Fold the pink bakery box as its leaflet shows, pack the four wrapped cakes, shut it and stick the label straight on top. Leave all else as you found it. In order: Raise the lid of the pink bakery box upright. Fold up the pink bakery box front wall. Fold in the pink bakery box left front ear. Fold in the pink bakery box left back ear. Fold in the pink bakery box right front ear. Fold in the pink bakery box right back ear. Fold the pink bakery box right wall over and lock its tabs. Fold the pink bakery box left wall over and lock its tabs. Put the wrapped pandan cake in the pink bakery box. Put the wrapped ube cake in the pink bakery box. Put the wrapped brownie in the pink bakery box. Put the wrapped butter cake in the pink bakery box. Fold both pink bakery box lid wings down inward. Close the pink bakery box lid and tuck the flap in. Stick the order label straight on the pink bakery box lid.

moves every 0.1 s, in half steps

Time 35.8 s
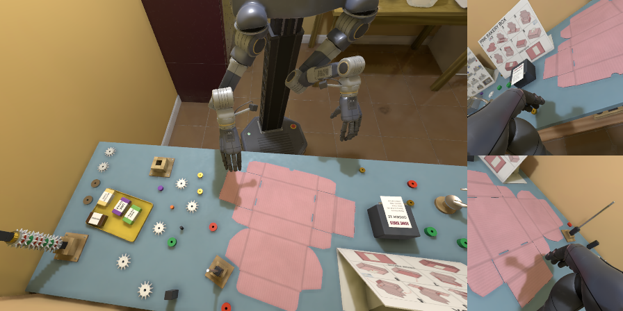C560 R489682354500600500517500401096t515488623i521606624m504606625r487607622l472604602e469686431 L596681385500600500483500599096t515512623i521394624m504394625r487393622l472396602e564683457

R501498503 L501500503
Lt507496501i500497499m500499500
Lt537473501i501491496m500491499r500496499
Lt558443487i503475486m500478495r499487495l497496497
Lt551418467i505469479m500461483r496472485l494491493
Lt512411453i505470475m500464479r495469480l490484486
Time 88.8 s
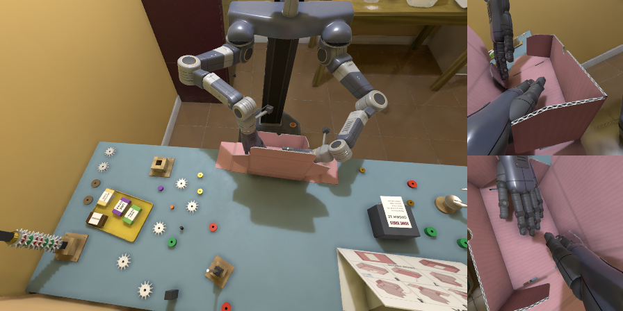C560 R505704379487593535541537417030t556604575i527644597m505654602r483644597l460625583e443641434 L555724369488597521599512499029t555396574i527356597m504346602r482355597l460378585e636679413

R438486550507484486500r500501499e446512560
R422486544505484489500e446512567
R411490536495480489500r500500501e445522579 Lr499508508
R397498535483470486500e439544601 Lm499503502
R413502529482472488500e454544590 Lr500508508
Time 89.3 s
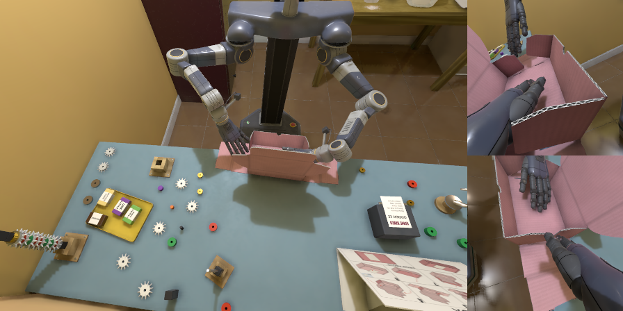C560 R481702390491596527562526426030t556604575i527644597m505654602r482645597l460625583e426648456 L555723369488597521599512499029t555396574i527356597m504347602r482356597l460378585e636679413

R458502515e481522543
R493500503 Lm499502502
Lm499501502
hold
R502498501500500500500 Lm499502503
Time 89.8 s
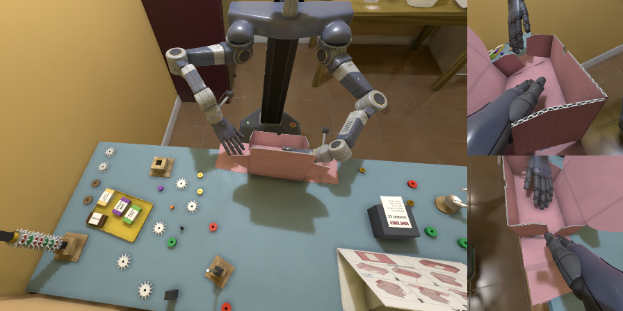C560 R478702391492596525564525428030t556604575i527644597m504654602r482645597l460625583e424651462 L555723369488597521599512499029t555396574i527356597m504347602r482356597l460378585e636679413

R480512515491494492500 Lr500507508
R443534541476486479500 Lm500502503
R422550570463482473500e483614659
R420558591453482473500e517630687 Lr499507508
R438562596455488477500e552630677 Lm499501501
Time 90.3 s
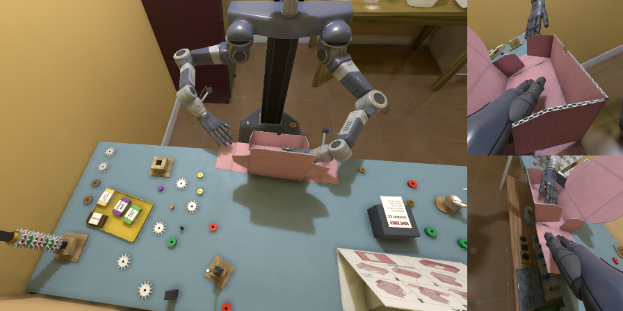C560 R462714406510599494575488435030t556604575i527644597m504654602r482645597l460625583e422674494 L555723369488597521599512499029t555396574i527356597m504347603r482355598l460378585e636679414

R463562588462494482500e578614646 Lm499501501r499506507
R492548562471494486500e549532600 Lr499506506
R509530530486498493500e485404550 Lr499505506
R501524517500506500500e462358518
R496522514502510501500e481408504 Lr499505506
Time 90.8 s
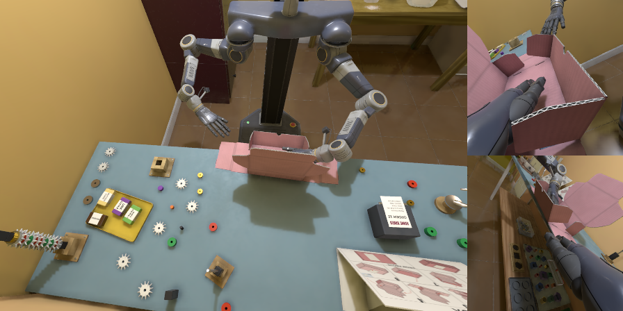C560 R460724418518596478573471438030t556604575i527644597m504654602r482645597l460625583e429671518 L555723369488597521599512499029t555396574i527356597m504346602r483355597l460378585e636679414

R502520511e495464504 Lm499502501r499507507
R506518509498504499500e497478501 Lr499506506
R506516509498504499500e497474498 Lm499502502
R506516509498504499500e497474498 Lm499503503r499505505
R507520507498504499500e497482498 Lm499502502r499506506
